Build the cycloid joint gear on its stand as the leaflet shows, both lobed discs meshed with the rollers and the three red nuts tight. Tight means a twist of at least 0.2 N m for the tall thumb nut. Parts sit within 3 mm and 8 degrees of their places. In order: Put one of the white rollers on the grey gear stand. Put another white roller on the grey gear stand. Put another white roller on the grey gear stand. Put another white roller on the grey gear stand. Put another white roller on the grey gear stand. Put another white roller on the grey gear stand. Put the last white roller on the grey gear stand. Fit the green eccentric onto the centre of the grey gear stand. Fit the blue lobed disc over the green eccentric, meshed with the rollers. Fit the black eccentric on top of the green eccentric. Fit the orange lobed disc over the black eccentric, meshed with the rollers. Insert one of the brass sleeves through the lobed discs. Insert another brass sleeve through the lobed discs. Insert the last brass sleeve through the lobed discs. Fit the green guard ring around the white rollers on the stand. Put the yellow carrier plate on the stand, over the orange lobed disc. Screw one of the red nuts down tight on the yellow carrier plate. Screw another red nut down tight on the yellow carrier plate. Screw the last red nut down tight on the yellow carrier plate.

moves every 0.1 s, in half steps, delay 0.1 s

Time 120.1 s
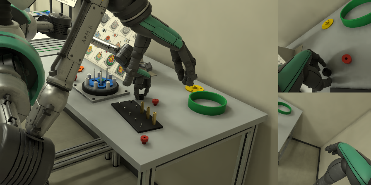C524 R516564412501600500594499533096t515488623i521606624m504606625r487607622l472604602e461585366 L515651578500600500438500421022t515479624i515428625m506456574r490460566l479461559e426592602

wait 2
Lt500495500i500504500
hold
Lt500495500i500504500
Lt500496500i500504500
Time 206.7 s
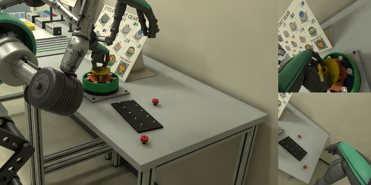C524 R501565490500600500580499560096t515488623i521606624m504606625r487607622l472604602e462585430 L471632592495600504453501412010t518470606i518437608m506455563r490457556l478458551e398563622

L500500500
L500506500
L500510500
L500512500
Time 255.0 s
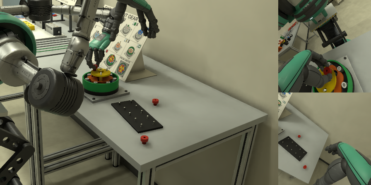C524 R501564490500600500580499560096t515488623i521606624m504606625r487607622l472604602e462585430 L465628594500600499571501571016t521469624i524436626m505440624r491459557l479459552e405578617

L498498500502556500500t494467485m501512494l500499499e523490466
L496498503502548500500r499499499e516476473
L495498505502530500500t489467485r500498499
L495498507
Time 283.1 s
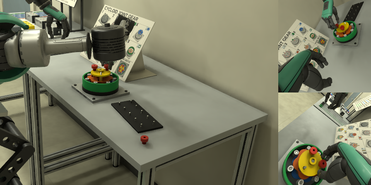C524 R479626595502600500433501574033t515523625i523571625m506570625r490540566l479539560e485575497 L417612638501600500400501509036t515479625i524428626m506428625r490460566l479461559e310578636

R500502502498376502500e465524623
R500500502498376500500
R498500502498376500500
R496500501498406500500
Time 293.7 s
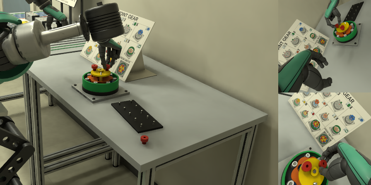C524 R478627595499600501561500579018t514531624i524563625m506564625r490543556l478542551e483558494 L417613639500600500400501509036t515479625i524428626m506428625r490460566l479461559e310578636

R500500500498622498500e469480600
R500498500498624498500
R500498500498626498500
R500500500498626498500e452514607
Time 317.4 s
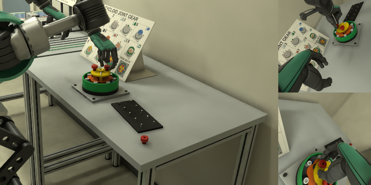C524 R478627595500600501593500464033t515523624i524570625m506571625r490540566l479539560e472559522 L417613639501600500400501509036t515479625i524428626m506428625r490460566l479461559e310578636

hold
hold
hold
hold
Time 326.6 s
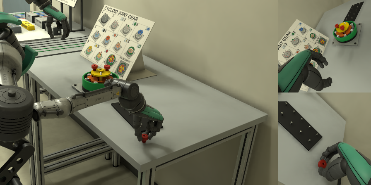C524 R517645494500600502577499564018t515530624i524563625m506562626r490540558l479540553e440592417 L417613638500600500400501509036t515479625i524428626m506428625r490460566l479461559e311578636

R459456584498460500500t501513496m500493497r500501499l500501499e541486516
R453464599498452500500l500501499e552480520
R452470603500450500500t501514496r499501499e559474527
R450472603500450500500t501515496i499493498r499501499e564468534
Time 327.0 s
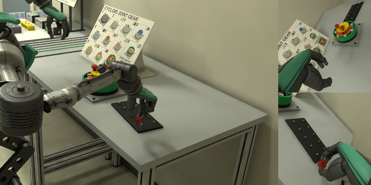C524 R509637511500600501556500583018t515530624i524563625m506562626r490541557l478541551e450588421 L417613639501600500400501509036t515479625i524428626m506428625r490460566l479461559e311578636

R450472603500450500500m499492497r499501499
R448472604502450502500r500501499
R448472604502450502500
R450472603502450500500
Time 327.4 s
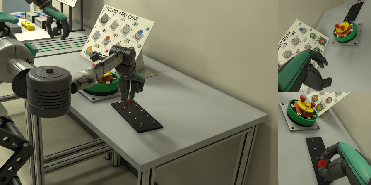C524 R498631532500600500523500597018t515530624i524563625m506562626r490542556l478542551e465579432 L417613638500600500400500509036t515479625i524428626m506428625r490460566l479461559e311578636

R450472603500450500500
R450472603500450502500e561448591
R448472604502450502500e554452599
R450472603502450500500e547460606
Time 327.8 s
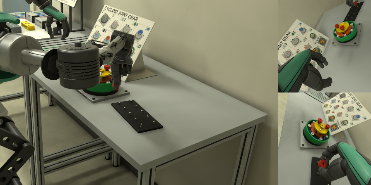C524 R488626552500600499488501599018t515530624i524563625m506562626r490543556l478542551e477569450 L417613638500600500400500509036t515479625i524428626m506428625r490460566l479461559e311578636

R450474603502450500500e540470611
R450474603502450502500e533480618
R454480592502456502500e523490608
R461492575502464500500e514496589
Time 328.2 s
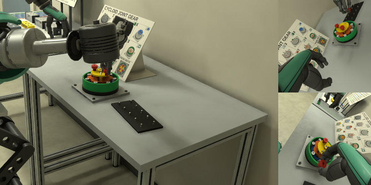C524 R478621573500600499454500589018t515530624i524563625m506562626r490543556l478542551e484564473 L417613638500600500400500509036t515479625i524428626m506428625r490460566l479461559e311578636

R473504549502476500500
R488514524
R497516507500496500500
hold
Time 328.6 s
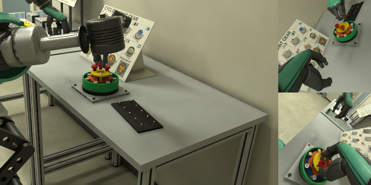C524 R473622582500600500442500582018t515530624i524563625m506562626r490543556l478542551e485565482 L417613639501600500400501509036t515479625i524428626m506428625r490460566l479461559e311578636

hold
hold
R500500502504502499500
R500502502506502501500
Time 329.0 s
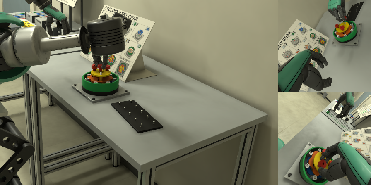C524 R473623582500600500442500581018t515530624i524563625m506562626r490543556l478542551e485565482 L417613639501600500400501509036t515479625i524428626m506428625r490460566l479461559e311578636

R500504502504500501500
R500506502
R500508502
R500512502
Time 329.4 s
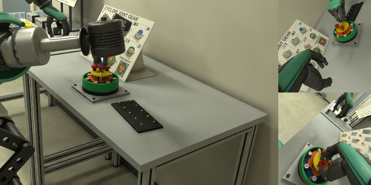C524 R473624583500600502442498581018t515530624i524563625m506562626r490543556l478542551e485566482 L417613639500600500400501509036t515479625i524428626m506428625r490460566l479461559e311578636

R500512502
R500510500
hold
hold
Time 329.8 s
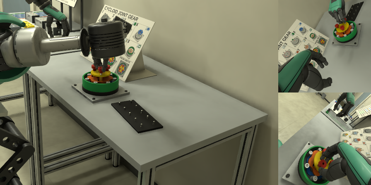C524 R473626583500600502442498581018t515530624i524563625m505562626r490543556l478542551e486567482 L417613639500600500400501509036t515479625i524428626m506428625r490460566l479461559e311578636

hold
R500502498
R500506498
R500508498
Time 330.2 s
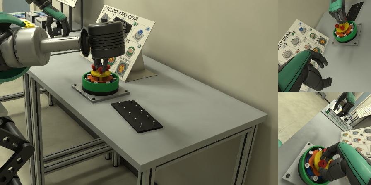C524 R473626583500600502442498581018t515530624i524563625m505562626r490543556l478542551e486568482 L417613639501600500400501509036t515479625i524428626m506428625r490460566l479461559e311578636

R500508498
Rt502513496i498492498m501491496
hold
hold
R498500498498524500500t502515496i498491497
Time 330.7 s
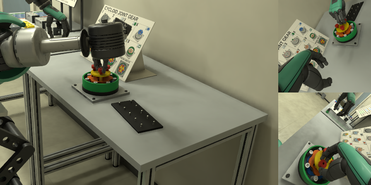C524 R473627583500600503442498581018t515530624i524563625m507562625r490543556l478542551e486568482 L417613639501600500400501509036t515479625i524428626m506428625r490460566l479461559e311578636

R498496498496548501500t502516495e493464483
R497496496496566501500t503517495
R497498496498570500500m499490496e478426489
R497498496500574500500
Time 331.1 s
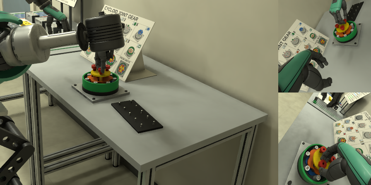C524 R473627583500600500478499598018t514530624i523563625m507563626r490543556l478542551e483558479 L417613639500600500400500509036t515479625i524428626m506428625r490460566l479461559e310578636

R497498496500574498500
R498498498500572498500e480450513
R498498498500570500500e498492511
R498498498500576500500e512524514
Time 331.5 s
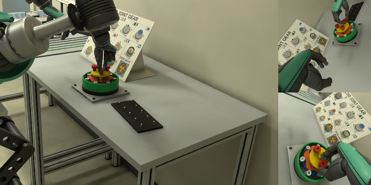C524 R473627583500600500527500596018t514530624i523563625m506563626r490543556l478542551e479549481 L417613639501600500400501509036t515479625i524428626m506428625r490460566l479461559e311578636

R498498498500596500500
R498496500500614498500
R496496501500622498500
R496496501500624498500e474486614
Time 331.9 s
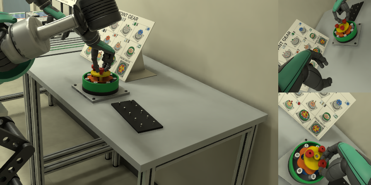C524 R473627583499600500585500553018t515530624i524564625m506562625r490543556l478542551e479549494 L417613639500600500400500509036t515479625i524428626m506428625r490460566l479461559e311578636

R498496500500626498500
R498496502500626498500e465504609
R498496502500624500500
R498496502498624500500e461514587
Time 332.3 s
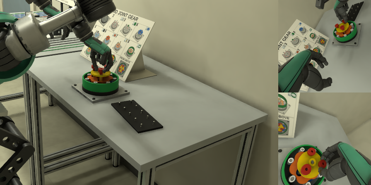C524 R473627583500600501595500469018t515530624i523563625m506562625r490543556l478542551e473550515 L417613639500600500400500509036t515479625i524428626m506428625r490460566l479461559e311578636

R500496502498624500500
R498496502498614498500
R500496500500572498500
R500496500500528500500
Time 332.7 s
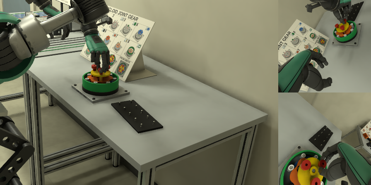C524 R473627583501600500551500414018t515530624i523563625m506562625r490543556l478542551e468555526 L417613639500600500400500509036t515479625i524428626m506428625r490460566l479461559e311578636

hold
hold
Rt501512497i499493498m500493497
R498498500500494500500t500503499i500498499m500498499
R498498500500478500500t500499500i500501500m500501500e499486492
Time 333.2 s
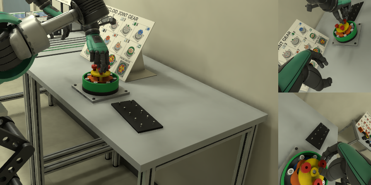C524 R473627583501600500549500413018t515530624i524563625m506562626r490543556l478542551e468555526 L417613639500600500400501509036t515479625i524428626m506428625r490460566l479461559e311578636

R498498500500458500500t500499500i500501500m500501500
R498498498500426500500t500498500i500502500m500502500
R500498498500400500500t500498500i500502500m500502500e516466449
R500498498502388500500t500494500i500506500m500507500r500499502l500499501
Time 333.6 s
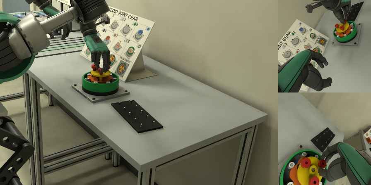C524 R473627583500600500578500438023t515528624i524567626m506565626r490543556l478542551e470550520 L417613639501600500400501509036t515479625i524428626m506428625r490460566l479461559e311578636

R500498498500386500500t500495500m500507499r500499504l500499504e526470421
R500498498500384500500t500497500i500503500m500504500r500498507l500499503
R500498498500384500500m500501500r500499506l501499505e531492402
R499502496500384500500r500500504l500500503
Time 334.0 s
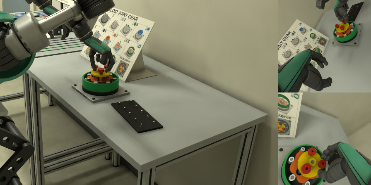C524 R473626583500600500599500514034t515523624i524571626m506571626r490541561l478540554e476546503 L417613639501600500400501509036t515479625i524428626m506428625r490460566l479461559e310578636

R502500498502386500500r500500502l500500503e527516392
R502502498502390502500r500500502l500500502
R502500498500394502500r500500502e515524415
R504500497500404502500r500500502
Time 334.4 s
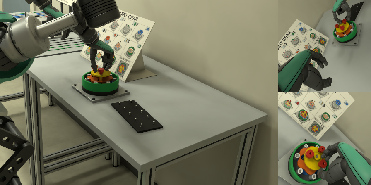C524 R472627583500600500559500581034t515523624i524571626m506571626r490541565l478540558e480550484 L417613638501600500400501509036t515479625i524428626m506428625r490460566l479461559e310578636

R504498499502414502500l501500501
R504500501502422502500
R504500501500422502500l500499501
R502500502500422502500l500499501
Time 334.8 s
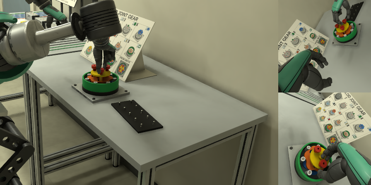C524 R473626583501600500503499600034t515523624i524571626m506571626r490541566l479540559e483558478 L417613638501600500400501509036t515479625i524428626m506428625r490460566l479461559e310578636

R502500500500420502500
R502502500500410502500
R502500500498398502500
R500500502500388502500e506544578
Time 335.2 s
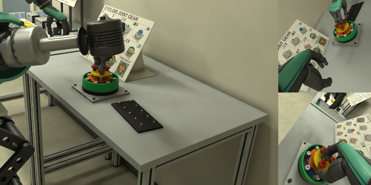C524 R473627583501600500446500584033t515523624i524571626m506571626r490540566l479539560e486570483 L417613638501600500400501509036t515479625i524428626m506428625r490460566l479461559e310578636

R500500502500384502500
R500500502500382500500e487518609
R498500502498384500500
R498500502498384498500e466500617
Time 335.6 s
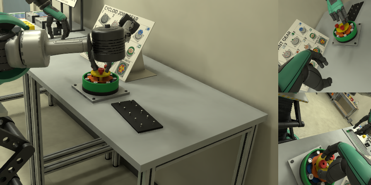C524 R474626583500600501402500519033t515523624i524571626m506571626r490540566l479539560e484575503 L417613639500600500400501509036t515479625i524428626m506428625r490460566l479461559e310578636

R498502500498386498500
R500498502498420498500
R500500500498464498500
R502500498498492498500
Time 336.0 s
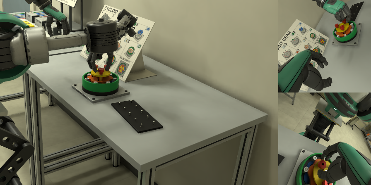C524 R473626584500600501410500456033t515523624i524571626m506571626r490540566l479539560e478575518 L417613639500600500400501509036t515479625i524428626m506428625r490460566l479461559e311578636

hold
hold
Rt500502500i500498500m500498500
Rt500505500i500494500m500494500
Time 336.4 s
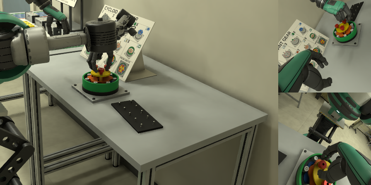C524 R473627583500600500411500455033t515523624i524571626m506571626r490540566l479539560e478575518 L417613638500600500400501509036t515479625i524428626m506428625r490460566l479461559e311578636

Rt500505500
Rt500505500i500494500m500494500
Rt500504500i500494500m500494500
Rt500502500i500494500m500494500
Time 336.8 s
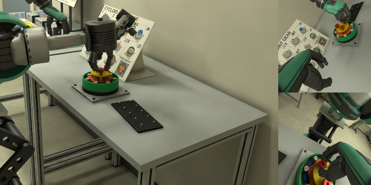C524 R473627583500600500411500455022t515528625i524564626m506565626r490540566l479539560e478575518 L417613638501600500400501509036t515479625i524428626m506428625r490460566l479461559e310578636

Ri500498499m500498499
Rt501509498i499496499m500496498r500500499l500500499
Rt501516495i498494497m500493496r500500497l501500497
Rt502519494i498492497m500491496
Rt502517495r500500497l501501497
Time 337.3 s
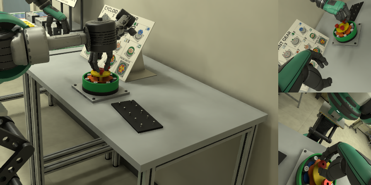C524 R473627583500600500411500455018t515530624i524562625m506563626r490540564l479539558e478575518 L417613639500600500400501509036t515479625i524428626m506428625r490460566l479461559e310578636

R500498500500518500500r500500497l501501497
R500498498500542498500r500500497
R500500498500574498500r500500497l500500498e526496437
R500500498500598500500
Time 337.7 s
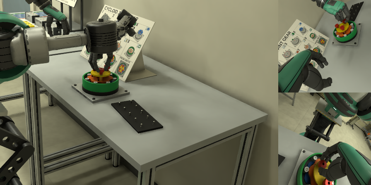C524 R473627583501600500404501472018t515530624i524562625m507563626r490540561l479540555e481575512 L417613639501600500400501509036t515479625i524428626m506428625r490460566l479461559e310578636

R500500498500612500500r500501497l500500498e530490394
R500500498502616502500
R500500498502616500500e514480386
R499500496502616500500r499501498l500501499e504468398
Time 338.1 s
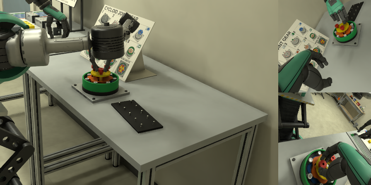C524 R473627583501600499412501547018t515530624i524562625m507563625r490541558l479540553e486573491 L417613639501600500400501509036t515479625i524428626m506428625r490460566l479461559e310578636

R500500498502610502500
R500500498502600502500e489440443
R500500498502592500500m499491496r500501499l500501499
R500500498500584500500e478422487
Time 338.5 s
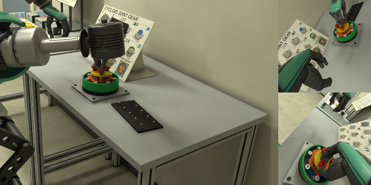C524 R473627583500600500467500594018t515530624i524563625m507563625r490542557l478541552e484562479 L417613638500600500400500509036t515479625i524428626m506428625r490460566l479461559e310577636

R500500498500578500500
R500500498500576500500e485458508
R497500496500580498500
R500500498500586498500
